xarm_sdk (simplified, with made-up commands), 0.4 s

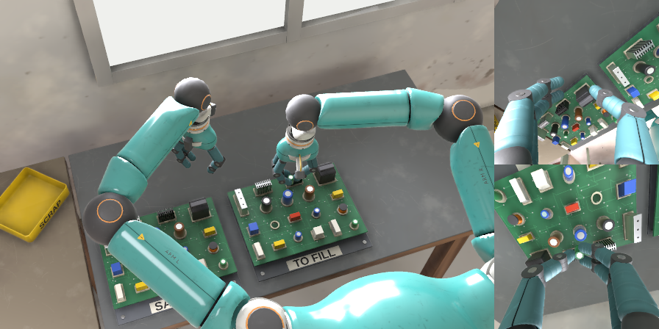R 491 59 107, 1 2 -100, 14 99 3, 4, tips 0 -10 145, 12 11 146, -12 11 146. L 554 264 129, -1 -1 -100, -62 -79 1, 38, tips 0 28 146, 12 -27 147, -12 -27 147. Base. Camera -244 326 1289, 55 -12 -83, -20 -98 1
right.set_servo_cartesian([491.3, 58.8, 106.9, 178.5, 0.5, 171.9])
right.set_gripper_position(26)
right.move_thumb(0.0, -10.1, 144.6)
right.move_index(11.5, 10.6, 145.6)
right.move_middle(-11.5, 11.2, 146.0)
left.set_servo_cartesian([554.3, 263.6, 129.0, 179.4, 0.3, -38.1])
left.set_gripper_position(257)
left.move_thumb(0.0, 28.4, 145.6)
left.move_index(11.5, -26.7, 147.0)
left.move_middle(-11.5, -26.9, 146.7)
base.move(0.0, 0.0, 0.0)

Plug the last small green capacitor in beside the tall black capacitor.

right.set_servo_cartesian([429.0, 104.9, 88.2, 177.4, -0.1, 171.9])
right.set_gripper_position(0)
right.move_thumb(0.0, -4.3, 142.4)
right.move_index(11.5, 6.8, 143.9)
right.move_middle(-11.5, 6.5, 144.2)
left.set_servo_cartesian([566.4, 275.7, 131.0, 179.7, 0.2, -38.2])
left.set_gripper_position(260)
left.move_thumb(0.0, 28.5, 146.1)
left.move_index(11.5, -26.9, 146.9)
left.move_middle(-11.5, -27.5, 146.6)
base.move(0.2, 0.0, 0.0)
